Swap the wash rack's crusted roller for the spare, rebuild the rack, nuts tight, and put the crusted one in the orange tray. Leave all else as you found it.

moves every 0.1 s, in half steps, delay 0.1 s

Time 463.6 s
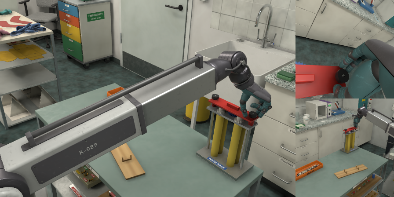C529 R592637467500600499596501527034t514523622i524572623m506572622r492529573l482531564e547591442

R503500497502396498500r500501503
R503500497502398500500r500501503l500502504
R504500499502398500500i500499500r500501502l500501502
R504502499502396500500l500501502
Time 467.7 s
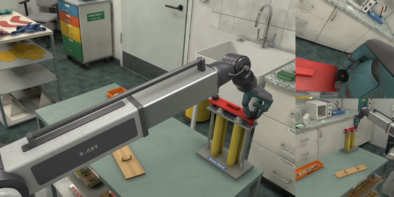C529 R593637467500600501599500514018t514530622i524563623m506563622r492529564l483531556e545591446

R502498498500536500500t507534483i496481494m499485493
R502498498500538502500i496480494m500485493
R502498498500538502500t507535482i496479493m500484493
R502498498500536500500
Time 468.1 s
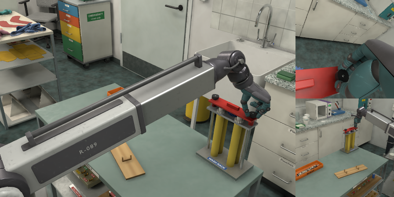C529 R593637467500600501599500490018t515530622i523563623m505563622r492529564l483531556e544591452

R500498498500536500500t506534483i497480493m500485493
R500498498500534502500t506533484i498480494m500486493
R502498498498522502500
hold
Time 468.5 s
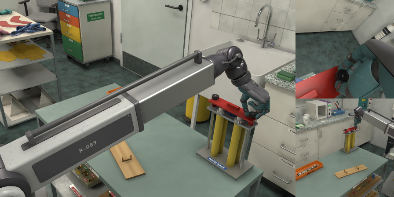C529 R593637467500600501595500468017t514530622i525562623m505563622r492529564l483531556e545591458

Rt507532485i496482494
R501498496500500500500t507529487i496484495m501488495
Rt505522491i497488496m501491496r500500499
Rt501508498i499495499m500497499
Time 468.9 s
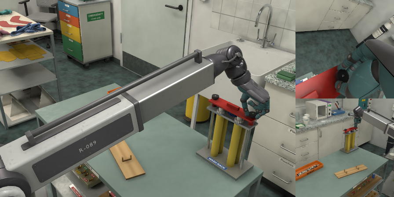C529 R592637467500600500595500467018t514530622i525563623m505563622r492529564l483531556e545591458

R502498498t499500500i500499500m499500500r499500500
Rt499499500i500499500m499500500r499500500
Ri500499500m500501500r500500499
Rt500500499i500501500r500500499
Rt500498499i500503500m500503499
Rt501495499i499509500m500508500r500500503l500499504
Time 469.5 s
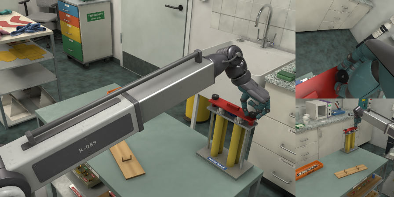C529 R593637467500600500594500467024t513527622i525566623m505566622r492529564l483531556e545591458

Rt501493500i499511499m501510500l499500505
Rt501495500i499507499r499501509l500500509
Rt501498500i499502499m501503500l500500505
Rt501500500m501499500r500501504l500501508
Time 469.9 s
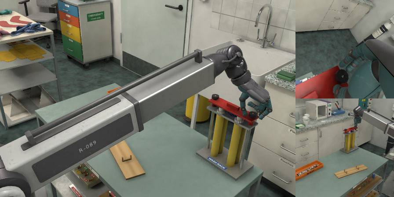C529 R593637467500600500594500467038t514521621i524574623m506575623r491529572l482531564e545591458

Rr500501503
Rt500502500m500499500r500502504l500502506
R500498498t500501500i500501500
R498498498500498500500t501511498i499496500m500495499r499500500l501500501
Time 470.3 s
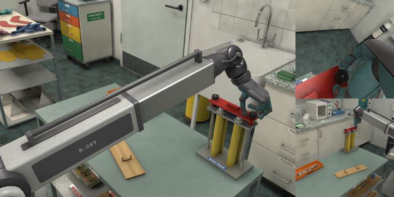C529 R593637467500600500594500467036t515522621i524574623m506573623r492531577l482532570e545591458

R498498498t500500501i500500501m500499500r500500501l500500501
R500498498500492500500t500502500i500499500m500499500
R502500498500456500500t499496501i501500500m500501501
R503500497500418500500
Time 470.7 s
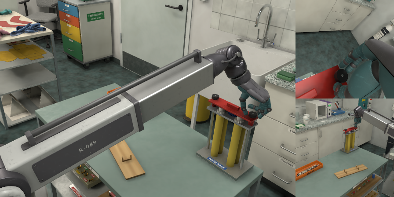C529 R592637467500600500599500489032t515525622i524572623m506572623r492531578l482532570e544591455

R501500496500400500500
R501498496500398500500t500499500
R503498497500396500500
R505498497502404500500
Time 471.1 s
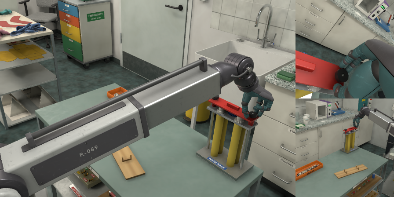C529 R592637467500600499580501560033t515524622i524572623m506572623r492531578l482532570e549591438

R503500497504438499500
R502500498
R500500500502496500500
hold
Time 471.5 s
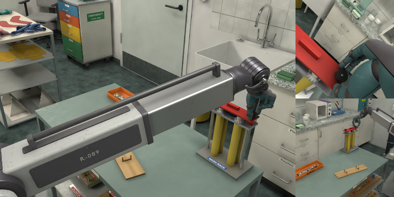C529 R592637467501600500568499574033t515524622i524572623m506572623r492531578l482532570e554591433

Rt500501500i500498500m500498500
R502502500t500505500i500494500m500494500
Rt500508500i500491500m500491500
R502502500500502502500t500510500i500494500m500495500
Rt500499500i499494499m500494500
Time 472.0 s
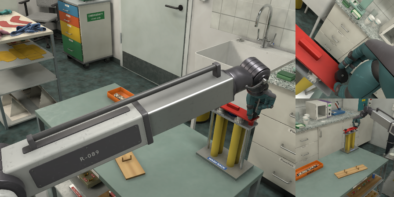C529 R592637467500600501568499573022t515528622i524565623m506565623r492531578l482532570e554591433

R502500500500502500500t501507498m500495498r500500499
R502500500500504500500t503523491i498488497m499488495r500499496l501500497
R500500498500516500500t505537481i497482494m499482490l502499496
R500500498500528500500t506539479i497480493m499481490r500499496
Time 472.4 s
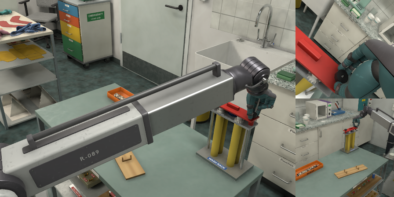C529 R593637467500600500570500571019t515529622i524563623m506563623r492531577l482532569e553591434

R500498498500534500500t504532485i497483495m500483492r500499496l502500496
R503498497500536500500t505528488i498486496m500484493r500499496l502500496
R503498497500536500500r500499496
R502500498500536500500r500499496l501499496
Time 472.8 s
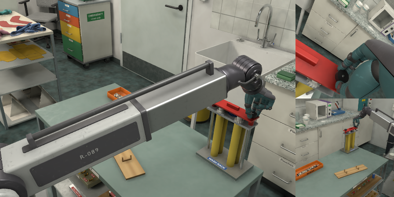C529 R592637467500600500586500551018t513530622i525562623m508565623r492530573l484531563e549591439

R500500498500536500500t507531485i496485495m498481491r500499496l500499496
R501498496500536500500t508534483i496483495m497480491r500499496
R501498496500536500500t509537480i496481494m497478489r500499496l500500498
R503500497500536500500m498477489r500499496l500501498
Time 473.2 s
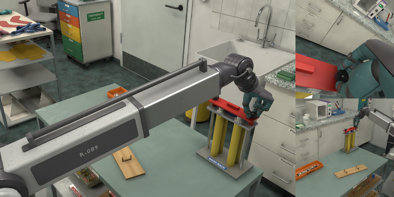C529 R592637467500600501596500527018t513530621i525562623m505564623r492529568l484530559e545591444

R502500498500536500500i495480493m502482491r500500496
R502498498500534500500t508532484i495482494m504487494
R502498498498536500500t508527488i495485496m502489495
R502500498498536502500t508526489r500501498
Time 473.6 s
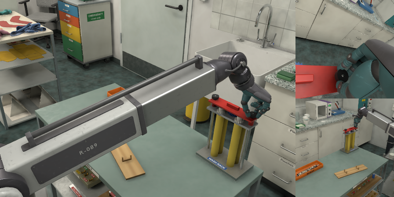C529 R592637467500600501600500501016t512531621i526562623m505562622r492528565l483531557e544591450

R502500498500536502500t509527488
R502500498500536500500t509524490i496487496m501489495
R502500498500536500500t510522492i496488497m501490496
R500500498500534500500t510520492i496489497m501491496
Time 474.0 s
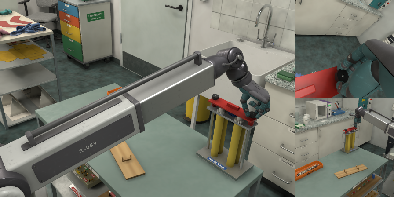C529 R592637467500600500597500475016t511531621i525562623m505562623r492529564l483531557e545591457

R500500498500526500500t510519493i496490497
R500500498500518502500t511518494i496490498m500492497
R501500496500514502500t511522491i496488497m500489496
R501500496500514500500t512526489i496486496m500488495
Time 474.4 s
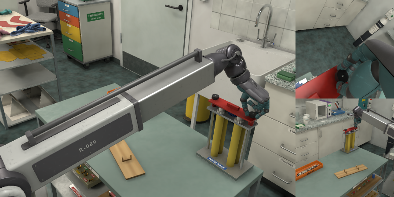C529 R593637467500600500591500459017t511530621i525562623m506563623r492529564l483531557e546591461

R501500496500514500500t512528487i496485495m500487494
R500500498500512500500t513532484i495482494m500484493
R502500498500512500500t513533483i495481494m500483492
R503500497502514502500t513537480i494478493m499481491
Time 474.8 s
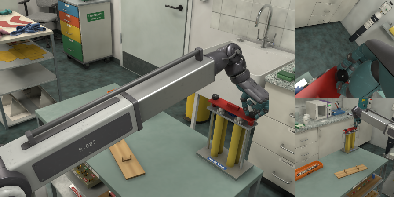C529 R592637467501600500587499451016t512531621i526562623m506563623r492529564l483531557e546591463

R502500498502514502500t514537479m499481490
R500500498500514500500t514534482i495480493m499483492r499500498
R500500498500498500500t514533483i498481494m500485493
Ri500481494m498487494
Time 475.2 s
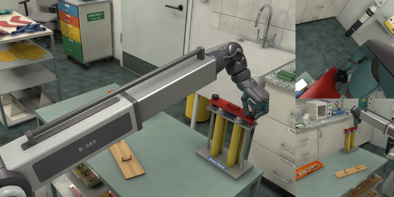C529 R592637466500600500584500445017t514529622i522563623m506560622r492529564l483531557e547591464

Rt511534483i498481494m500489495
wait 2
R502502500500500500500t509532484m499490495
hold
R504500501
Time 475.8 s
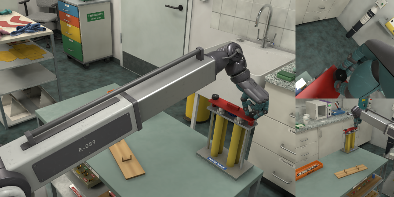C529 R592637466500600500585500447017t516530622i523564623m506560622r492529564l483531556e547591463

hold
R502500498
hold
hold
hold
R502500498
Rt508531485m499490496
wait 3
R504500501t504518493i499489497m500495498r500500499
R505500505t500502500i500499500m500499500r500500499l501500500
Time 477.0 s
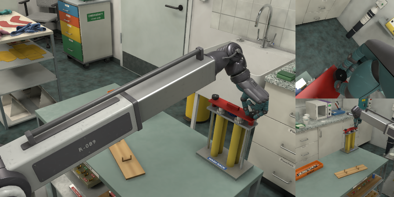C529 R592637466500600500585500447017t516530622i523564623m505559622r492529564l483531556e547591463

R505500505502500500500t500499500i500501500m500501500r499500500l499500500
Rr499500500l500500501
Rt502500500i500501500m500501500r500500499l500500501
Ri500501500m500501500r501500500l501500500
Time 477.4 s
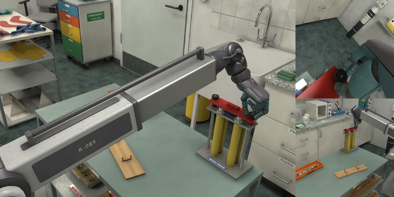C529 R593637466500600501585500447022t514527622i524566623m505562622r492529564l482531557e547591464

R502500502t502497499i500505499m500504499
R501500504t501494499i500507500m501510500r500500503l500500502
R503500505t500493500i500507500m502513500r499501509l500500505
R501500504t499496500i500503500m502512500l500500507
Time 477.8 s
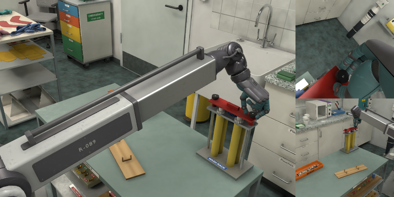C529 R593637468500600501585500447037t515521622i524573623m506573622r492529570l482531560e548591464

Rt499499501m501504501r499502509l500500509
Rt500501500m500499500r500502506l500501509
R502500498m500497501
Rt500501500m500498500l500501502
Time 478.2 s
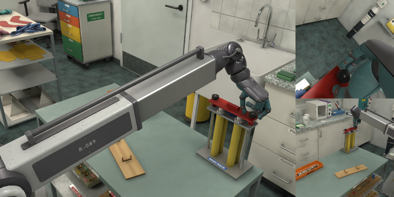C529 R593637468500600501585500447037t515522622i523573623m506574623r491531577l482532569e547591465

Rt500502500i500499500l500501502
Ri500498500m500499500
R500498498500492500500t501510498i500494499m500495499r500499498l501500500
R500498498500458500500t500502500i500498500m500499500r500500499l500500501
R501500496500420500500t500499500i500501500m500499500r499500500
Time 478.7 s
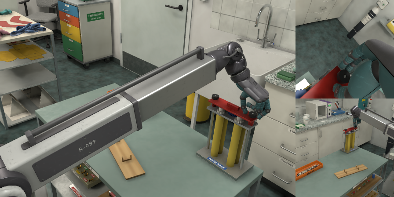C529 R593637468500600500591501458027t516528621i523569623m506571622r492531578l482532569e546591462

R501500496500402498500r500500501
R503500497500400498500
R503500497500398498500
R503500497500406498500r500500499
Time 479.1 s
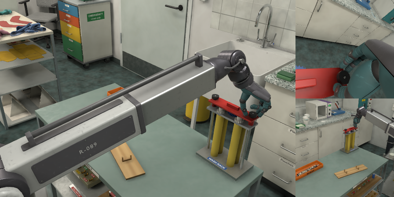C529 R592637468500600500598501520032t515524622i523571623m506571623r491531579l482532570e546591444

R503498497502440498500
hold
R503500497502496500500
hold
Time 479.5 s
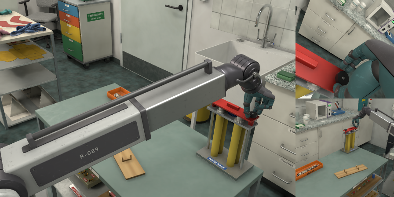C529 R593637468500600500584499554032t515524622i523571623m506571623r491531578l482532570e550591438

R500500498
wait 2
R502500500
R500500500
hold
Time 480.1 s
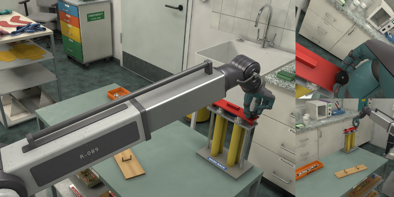C529 R593637468500600501584499554032t515524622i523571623m506571623r491531578l482532570e549591438

hold
hold
R502502498t500503500i500497500m500497500
R503502495t500506500i500493500m500493500
R503502495500502500500t500509500i500490499m500490500
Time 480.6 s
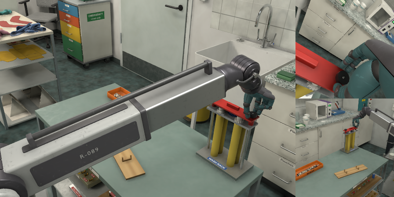C529 R593637467500600501584499554025t516527622i524567623m506567623r491531578l482532570e550591438

R501500496t499506501i500495500m500495500
Rt499497500i500496500m500498500
R502500498500502500500t500507497m500495498r500500499
R502502498500508500500t502523490i498490497m499487494r500499496l501500498
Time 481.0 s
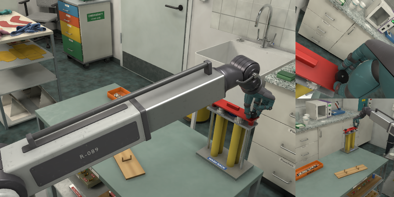C529 R593637467500600501585499552021t516528622i524563623m507564623r491531578l482532570e549591438

R500500498500516500500t504537482i497483494m499481491l501499496
R500500498500522500500t505539480i497482493m498479490r500499496l502499496
R503500497500526500500i497482493r500499496l502499496
R503498497500528502500m500478489r500499496l501500496
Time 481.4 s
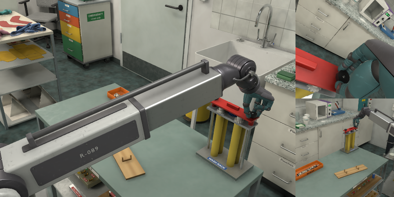C529 R592638467500600501592499539015t514531621i523562622m500559621r492530575l483531565e547592441

R505498497500526500500i497480493m505484492r500499496l501499496
R505498497500526500500r500499496l501499496
R503498497500528500500r500499496l501500496
R503500495500524500500
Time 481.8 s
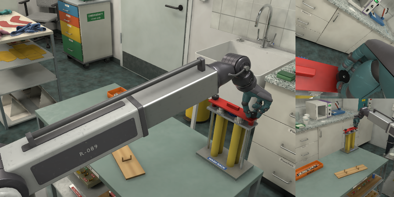C529 R592638468500600501598500519015t510531621i523561622m501562623r492529570l484530559e545591445

R503500495500516500500t511536481i498482494m504481490r500499496
R503498495500512500500t512535482r500500496l500500498
R503498495500510500500
R502500498500510500500t511534483i495483494m498482491r500500496
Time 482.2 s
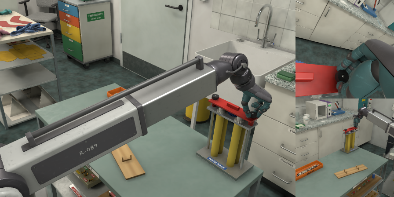C529 R593637467501600501599499512016t512530621i527561622m509563623r492529567l484530557e545591447

R502500500500510500500t511533484m497483492
R502500500500514502500t511532484i494484494r500500497l500501500
R502500498500520502500t512532484
R502500498500520500500t514531484
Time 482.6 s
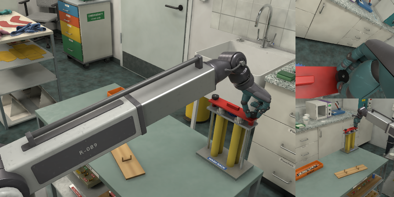C529 R593638467500600500600500502016t509531621i525560622m507564623r492528565l483531556e544591450

R503500497500516500500t515532484m499481491
R502500498500498500500t516533483
R500500500
hold
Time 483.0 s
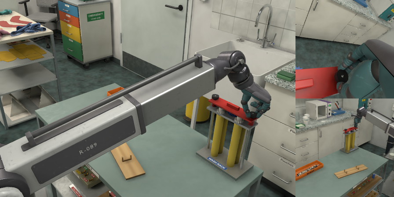C529 R593638466501600500600499500017t512530621i524563622m509563623r492528564l483531556e544591450

Rt515533483i496481494
hold
R502500500
hold
hold
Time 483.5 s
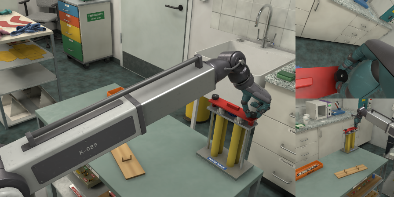C529 R593637466500600500600500500018t513530621i522563623m510562623r492528564l483531556e544591450

Rt515534482
R500500502t514531485i498483495
R499500504t507515495i499492498m498493497r500500499
R499500506t499500500i500499500m500501500r500500501
Rt500499500i500501500r499500500
Rt501499500r500500499
Rt502499500i499501500m500500499r500500499
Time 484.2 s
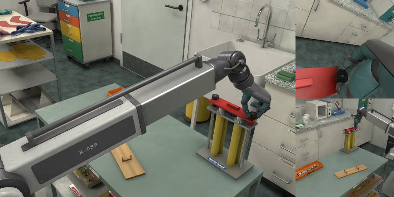C529 R593637467500600500600500499022t511528622i523565623m509565623r492528565l483531556e544591450

Rt502499500i499501500m501501500
R500494502t502494499i500507499m500505499r500500502l500500502
R500486502t503492500i501511500m500509500r500500505l500499506
R495468497t502491500i501511499m499512499r499502509l500500510
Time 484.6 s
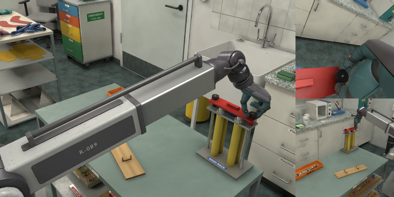C529 R592636467500600500600500499032t514523621i523571623m509570623r492528567l483531558e544590450

R486448491t501492501i501511500m498510500l499500506
R471438481t500491500i500510500m498509500r500501504l500500505
R459440472t500492500i500509500m498508500r500501503l500501506
R461452475500500502500i500505500r500501503
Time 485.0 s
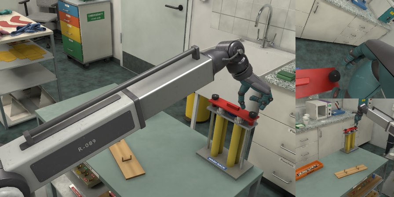C529 R586624464501600500600499499056t515513622i523584623m507582622r492530575l483531566e538580447

R475468482i500501500m499503500r500501503
R490486492l500501502
Rl500501502
hold
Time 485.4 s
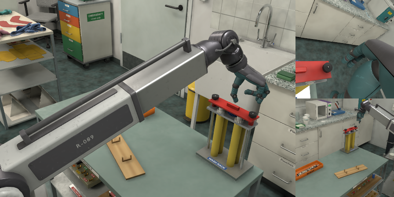C529 R583620462500600500600500499060t515510622i523585623m506585622r492531578l482532570e535577445

hold
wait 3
R503498497
hold
hold
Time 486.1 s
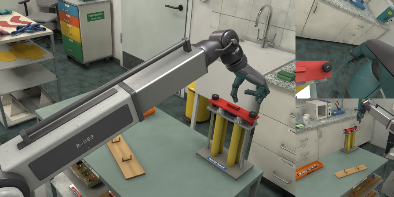C529 R583620462500600500600500499060t515510622i523585623m506585622r492531579l482532570e535576445

hold
hold
hold
hold
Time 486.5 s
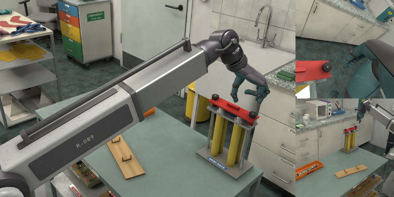C529 R583620462500600500600500499060t515510622i523585623m506585622r492531579l482532570e535576445

hold
hold
hold
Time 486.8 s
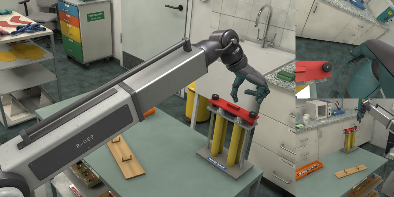C529 R583620462500600500600500499060t515510622i523585623m506585622r492531579l482532570e535576445

hold
hold
hold
R502500498
done
